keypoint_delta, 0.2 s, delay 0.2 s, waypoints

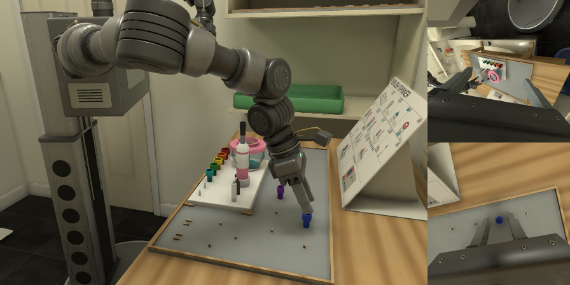R 195 368 617, 40 91 -13, -31 0 -95, 40. L -47 109 1209, -7 80 -59, 53 53 66, 110. Base. Camera 440, -1 35 94, 100 2 0

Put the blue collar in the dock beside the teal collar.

R499509501501498500501499500 L499500501 B500500500
